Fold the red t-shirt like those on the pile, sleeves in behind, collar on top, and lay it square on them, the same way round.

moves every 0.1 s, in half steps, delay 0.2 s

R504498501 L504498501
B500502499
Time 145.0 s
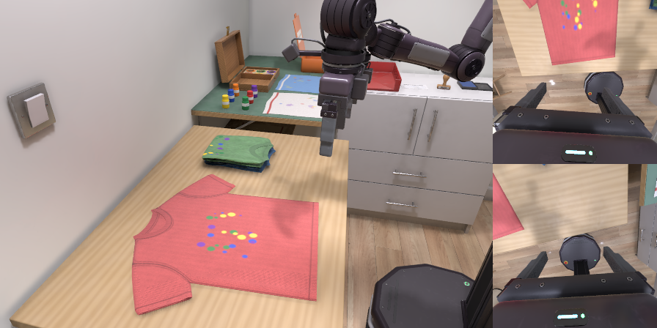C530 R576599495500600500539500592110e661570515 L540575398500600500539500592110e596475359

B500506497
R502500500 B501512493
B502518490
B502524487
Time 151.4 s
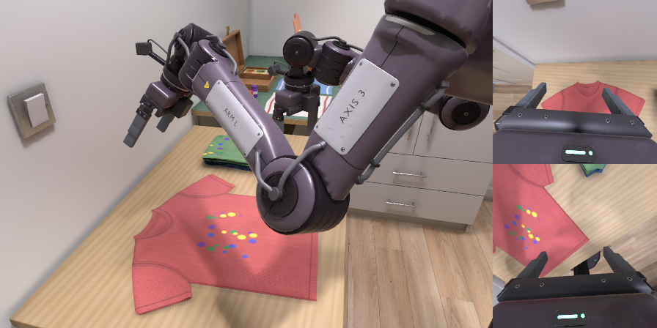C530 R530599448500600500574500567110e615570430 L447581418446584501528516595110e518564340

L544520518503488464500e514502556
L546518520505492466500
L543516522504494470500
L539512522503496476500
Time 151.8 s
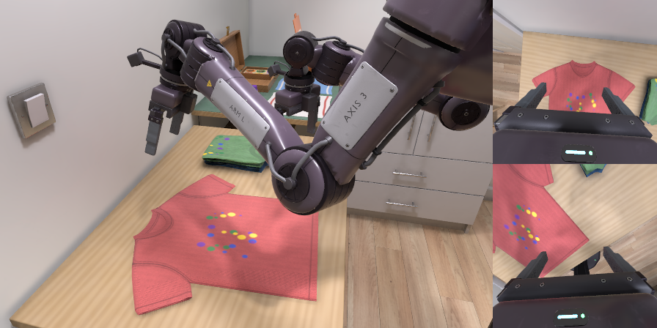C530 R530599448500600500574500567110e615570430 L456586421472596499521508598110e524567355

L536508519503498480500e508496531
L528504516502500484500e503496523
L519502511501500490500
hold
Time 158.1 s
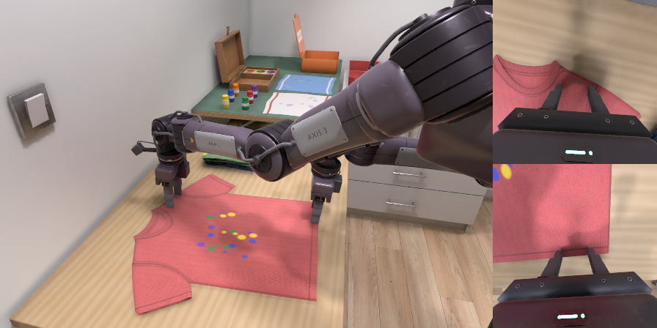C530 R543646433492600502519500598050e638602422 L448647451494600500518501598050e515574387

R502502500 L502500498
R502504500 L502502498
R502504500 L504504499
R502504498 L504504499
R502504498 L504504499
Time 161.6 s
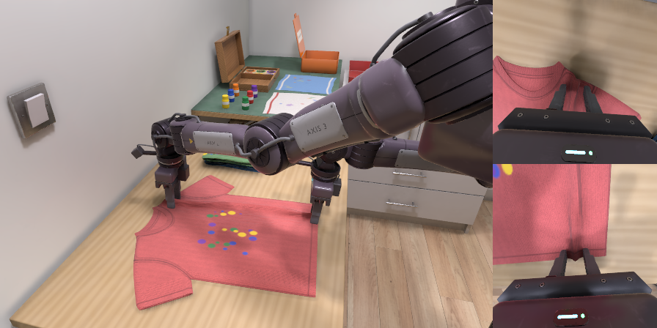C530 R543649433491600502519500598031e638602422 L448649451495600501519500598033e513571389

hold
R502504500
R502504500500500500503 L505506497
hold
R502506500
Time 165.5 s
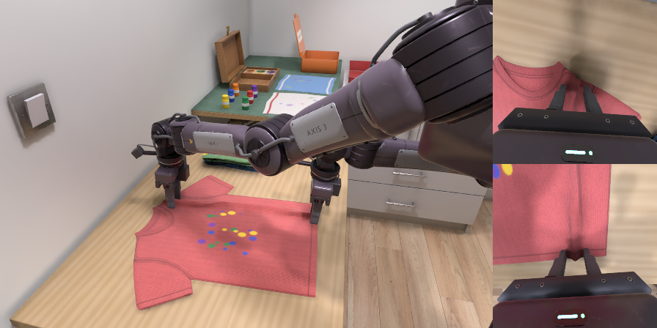C530 R543649433491600502519500598033e638602422 L448649451495600501519500598034e513571389

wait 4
L505504497
R502508500500500500495 L505504497498500500494
R502506500 L505506497
hold
L505506497500500500500
hold
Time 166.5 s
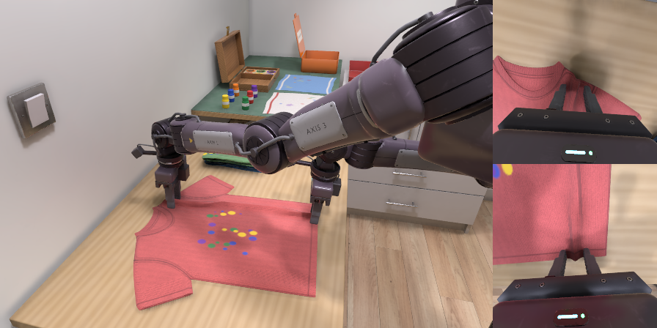C530 R543649433491600502519500598033e638602422 L448649451495600500519501598033e513571389

hold
R504506499500500500494 L505508497500500500494
hold
R502506500500500498494 L505508495500500500494
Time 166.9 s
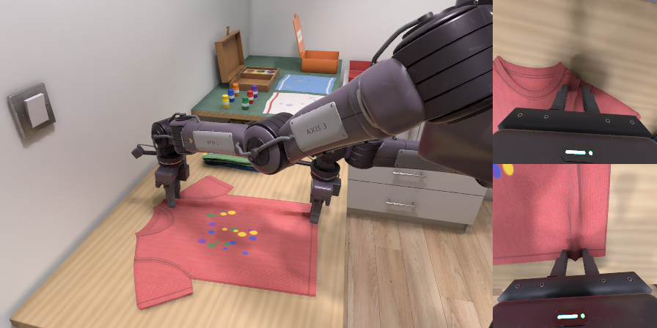C530 R543649433491600502519500598023e638602422 L448649451495600501519500598022e513571389

hold
R502506498500500500494 L505508495498500500494
hold
R504506501500500500497 L505508497500500500497
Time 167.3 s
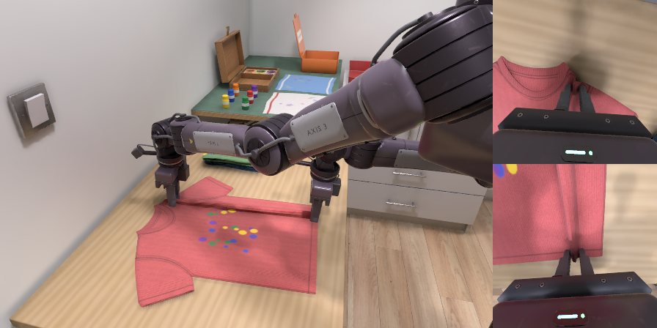C530 R543649433492600502519500598011e637602422 L448649451494600501519500598011e513571389

hold
R502508498500500500497 L505508495498500500497
hold
R504506501
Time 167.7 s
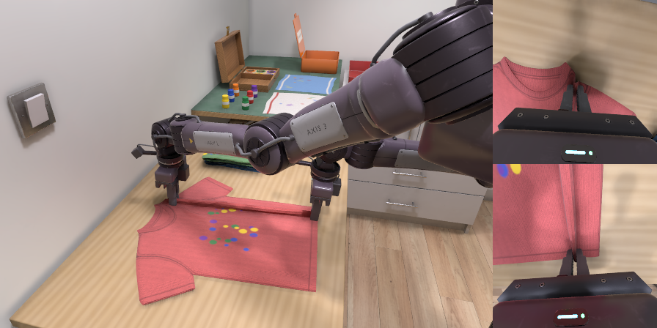C530 R543649433491600502519500598004e638602422 L448649451494600501519500598004e513571389

L505508495500500500500
hold
L505508495500500500490
hold
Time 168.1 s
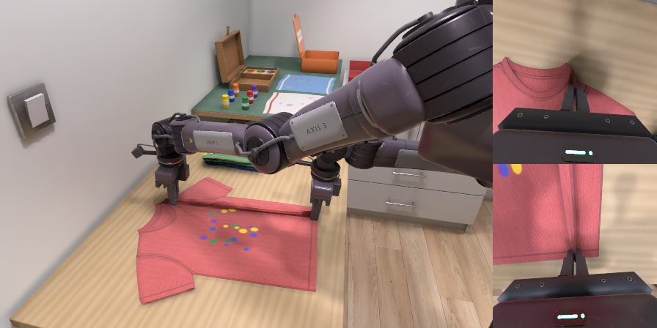C530 R543649433491600502519500598004e638602422 L448649451494600501519500598004e513571389

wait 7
R502504500 L505506495
R502494500e498486500 L505494495e495478503
R504476501e498470500 L505478495e495460505
R504458499e498460500 L503458496e497452504
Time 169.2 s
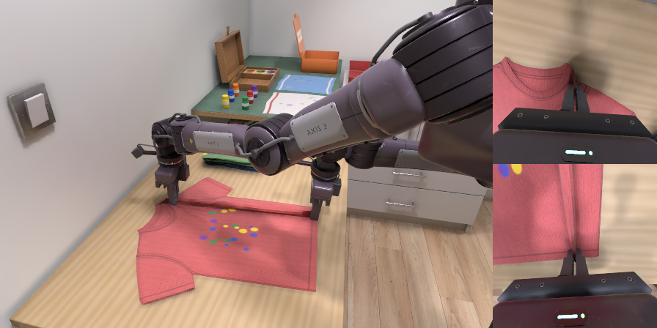C530 R543649433491600502519500598004e638602422 L448649451494600501519500598004e513571389

R505448497e494458499 L505444497e500456500
R502446498e494458499 L506442497e498456500
R502454500e494458499 L506454497e495450503
R502458500e494458499 L502458498e493446505
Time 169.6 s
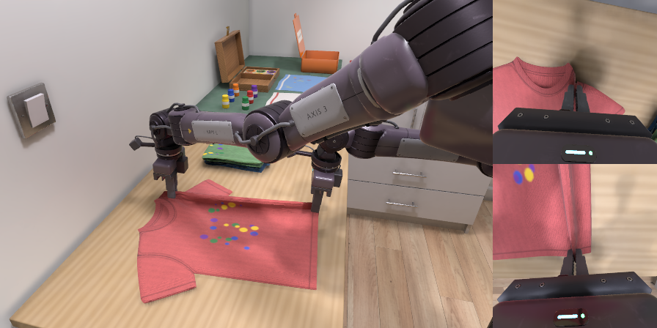C530 R543641433491600502519500598004e638594422 L448641451495600501519500598004e514564388

R502460500e494458499 L502456500e495448505
R502458500e494460499 L504456499e495450505
R502458498e494460499 L506456497e497452506
R502462498e496458499 L505460497e495448505
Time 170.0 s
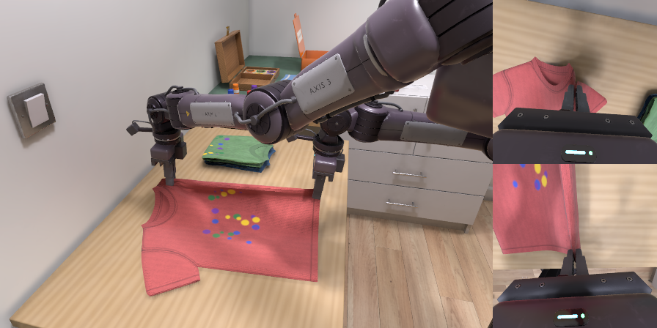C530 R543630433491600502519500598004e638585422 L448631451495600500519501598004e514555388

R502472498e496458501 L504470499e491442509
R502486500e496476501 L502484498e491460509
hold
R504500501
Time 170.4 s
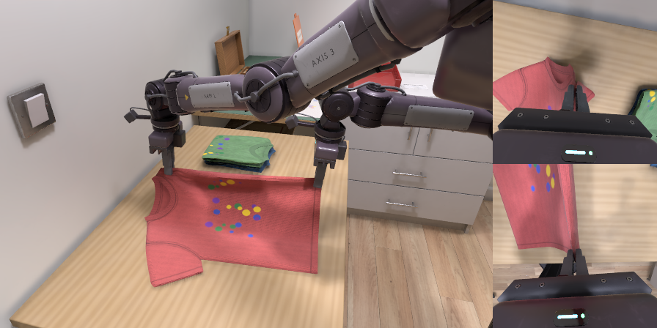C530 R543623432491600502519500598004e638575422 L448623451494600500519501598004e514545389

hold
hold
hold
hold
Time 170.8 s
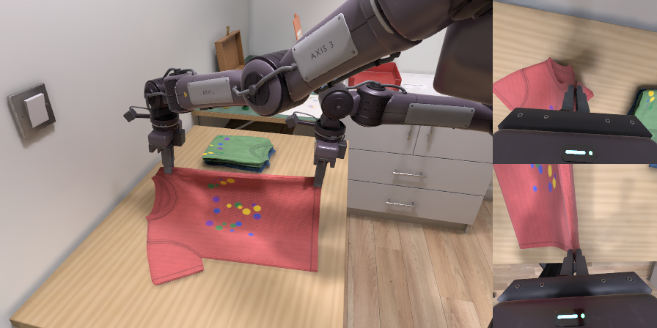C530 R543622433491600502519500598004e638575422 L448623451495600501519501598004e513544389

L505496497
hold
R499496504502498500500 L503494496502498500500
R494488511504494503500 L495486491504494501500
R492482517507492505500 L487480488508492501500
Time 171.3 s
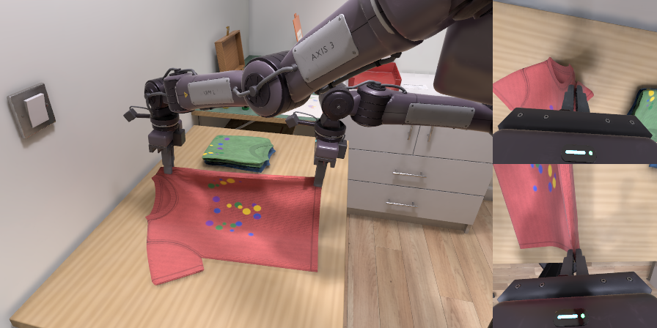C530 R543622433491600502519500598004e638575422 L448623451495600501519500598004e513544389

R489480521509490505500 L484478486510490499500
R487480524509488505500 L482476485510488499500
R484478526511488506500 L482474485510488501500
R482474528511486506500 L482472485510488501500
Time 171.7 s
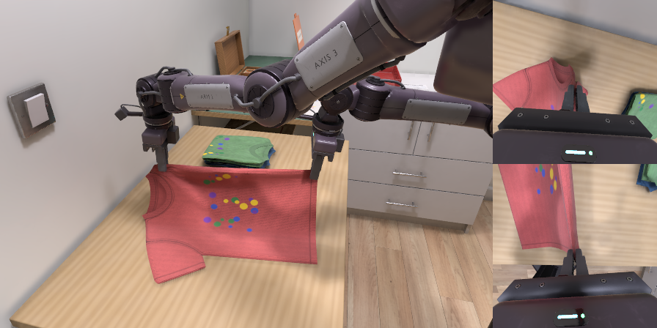C530 R540619437488599507512495599004e637575425 L444619449495600506512494599004e514547386

R482472530511486508500 L480470483510488499500
R480470530511486508500 L480468483512486500500
R480470531513484508500 L480468483512486502500
R479468533513484510500 L480466483512486502500
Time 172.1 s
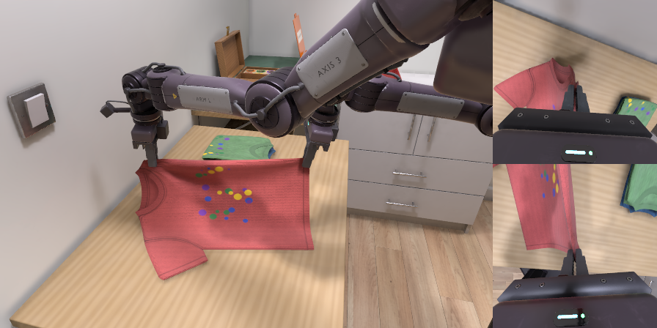C530 R537614443483598513504488599004e636574430 L440614446494599513504487599004e515550383

R477466533511482512500 L480462483512484504500
R475464535511482512500 L480462483510484503500
R475462535511482510500 L480464483510484503500
R473462537511482510500 L480460483512482504500
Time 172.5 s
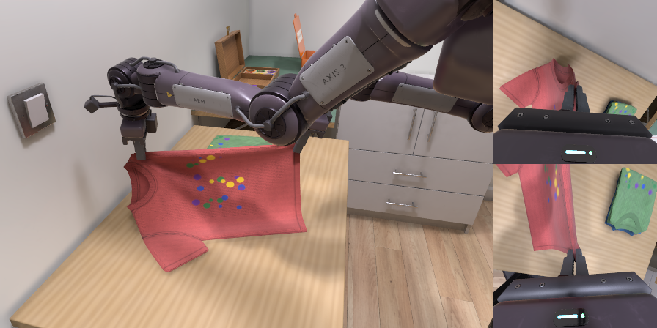C530 R530606451473594519491478597004e634573434 L434606442490597522492477597004e516552381

R471462536511482510500 L482460481512482504500
R469460536511482508500 L482460481512484504500
R469458536511484506500 L482460481512484504500
R469460536512484504500 L482460483511482506500
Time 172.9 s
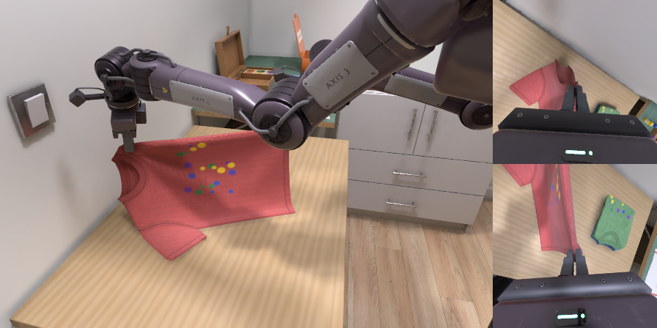C530 R523598459464590522479469593004e631573437 L429598438485595528480469593004e518554381

R467460536512482504500 L484458484509482505500
R465458536512484504500 L484458484509482505500
R465458536512486504500 L486458482509482505500
R465458534512484504500 L488458484509484505500
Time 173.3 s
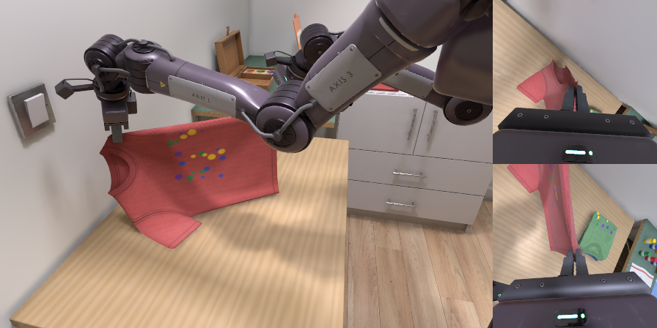C530 R516590466459588525470461587004e623571439 L425590435478592533470462587004e519555380

R467460534512484502500 L488458484509484507500
R465458534512488502500 L488460484509482507500
R465458534512488502500 L490460484509482505500
R465460532512488502500 L490458486509484507500
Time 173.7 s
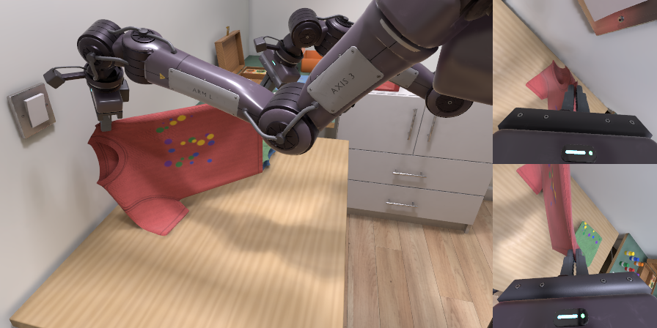C530 R507581475454584528460453578004e615567442 L421580431469588537460453579004e520556380

R466462528512488502500 L492460487507484507500
R466462528510488501500 L493462489507484507500
R468462528510488503500 L493462489507486507500
R468464526510488503500 L495464489507486507500
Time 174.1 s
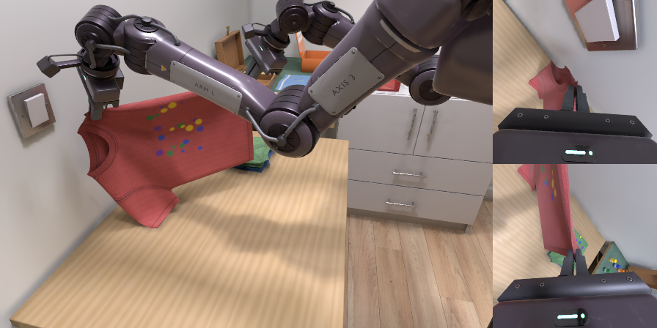C530 R498572482451582530453446570004e607562448 L418572428460584537453446570004e520556379

R470466524510490503500 L495466489507486507500
R471468522510490503500 L495468491505486505500
R473470521508490503500 L497468492505488505500
R475470519508492503500 L497470492505488507500
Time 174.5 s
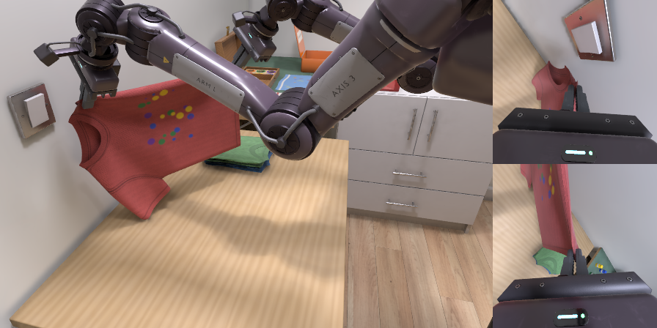C530 R490565488447578532449440562004e601556452 L416565426452579537449440562004e520557378

R475472517508492503500 L499472492505490507500
R482478514506494501500 L501478494503492505500
R493486507 L503486496
hold
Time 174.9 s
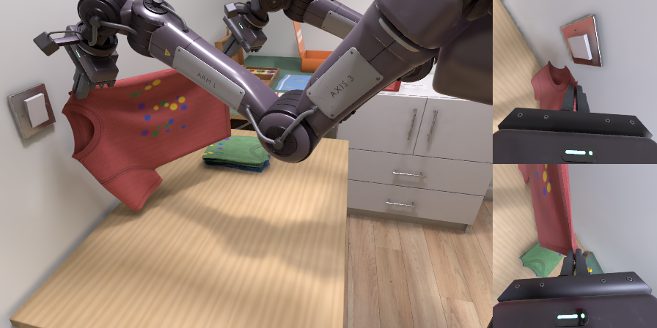C530 R484559492443576532446436555004e596551456 L415559424446576536447436555004e520557377

hold
L504498501
hold
hold
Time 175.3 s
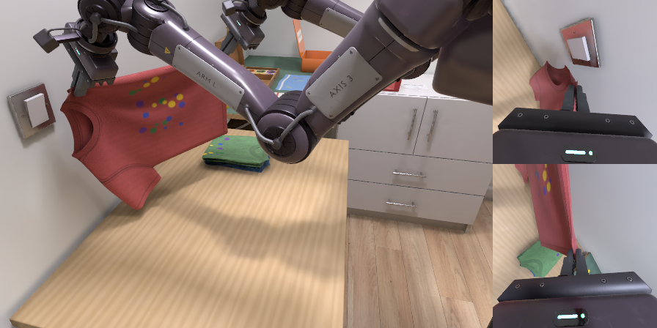C530 R483558493443576533445436554004e595549456 L415558424445576535446436555004e519557376

hold
hold
hold
R506498499
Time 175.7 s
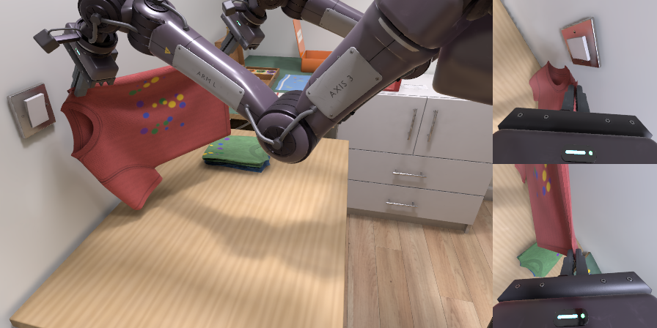C530 R483558493443576533446436554004e595549456 L415558424445576535446436555004e519557376

hold
hold
hold
hold
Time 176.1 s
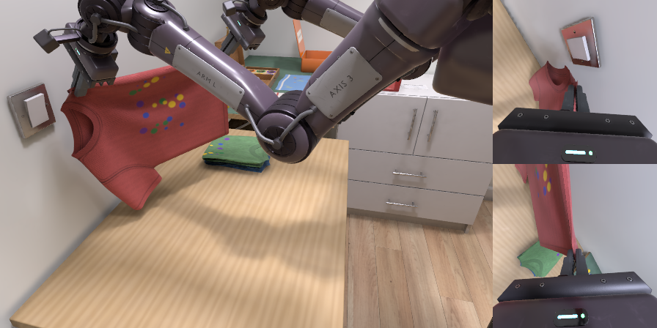C530 R483558493443576533446436554004e595549456 L415558424445576535446436555004e519557376

hold
hold
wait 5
Le495500493
L502496500e492504483
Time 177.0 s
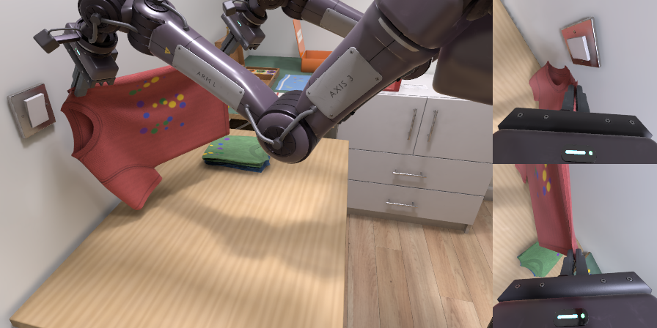C530 R483558493443576533446436554004e595549456 L415558424445576535446436555004e519557376

Le492504483
Le492502485
L504498499
Le488498484
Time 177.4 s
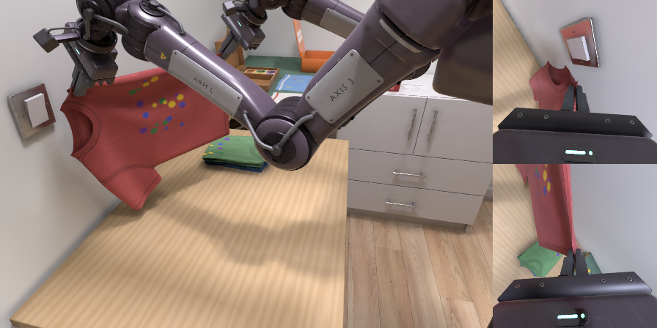C530 R483558493443576533445436554004e595549456 L414558424445576535446436555004e518559373

hold
Le482494483
Le476492481
Le476490483
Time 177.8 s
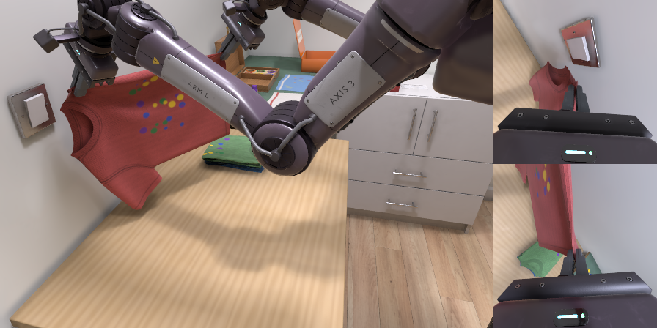C530 R483558493443576533446436554004e595549456 L415558424445576535446436555004e517559370

Le476488485
Le474486482
Le470484480
Le472484480
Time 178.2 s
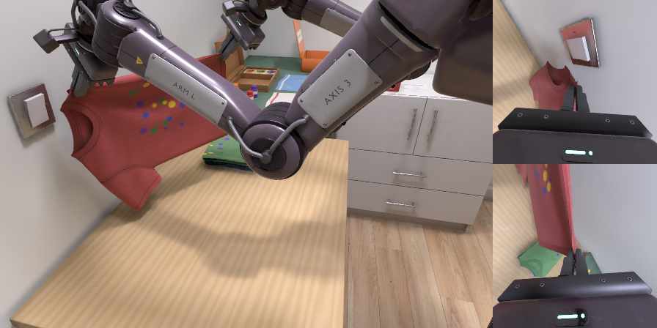C530 R483558493443576533445436554004e595549456 L414558424445576535446436554004e513558365

R506502499 L504500499
R506504499 L504502499500500498500
R506506499 L506506497
R506506497500502500500 L506506497
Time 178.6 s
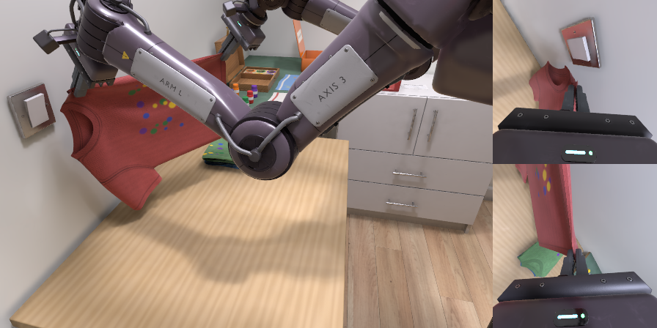C530 R483559493444576533445436554004e595550456 L414559424446576535446436555004e509556362

R509510495500502498500 L507508495
R511510495 L507508495500500498500
R511512493 L509512493
R511514493 L511512493500500498500
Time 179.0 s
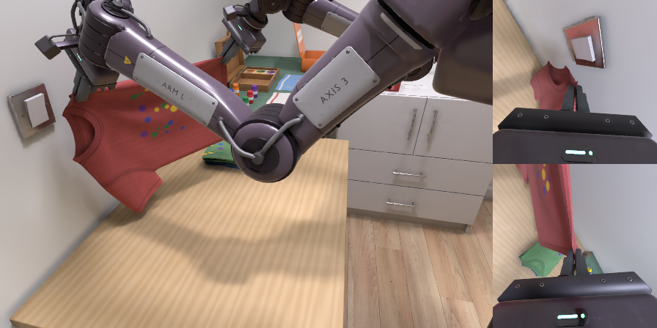C530 R484561492444576533446436555004e596550456 L415560423446576535446436555004e510557362

R513514492500502498500 L513514492
R516514488 L514514490
R521518483500500498500 L519518482500500498500
R527522478500500498500 L526520475
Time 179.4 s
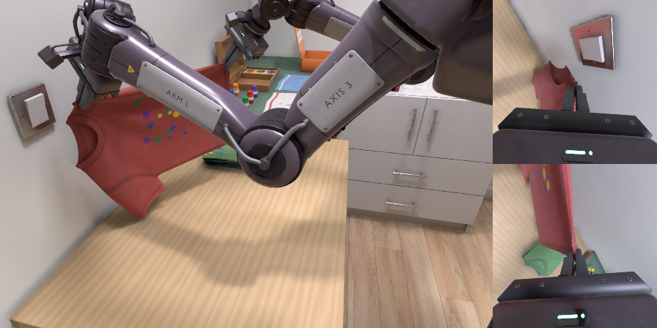C530 R486564490445577534445437555004e598552456 L417564422447577536445437555004e512558361

R532524472500502498500 L532522472
R535526468500502498500 L537524469500502498500e524518485
R535528468500500498500 L537526467e524516487
R534530470500500498500 L535528468498500498500e528518488
